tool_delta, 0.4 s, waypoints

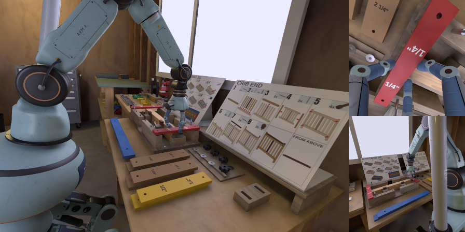R 32 258 698, 1 100 -1, -46 1 89, 43, tips 0 -33 147, 23 16 145, -23 16 145. Base. Camera 340, 2 28 96, 100 -8 0

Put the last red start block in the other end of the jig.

R500500503500500500485t500507498i497495498m503496499 B500500500
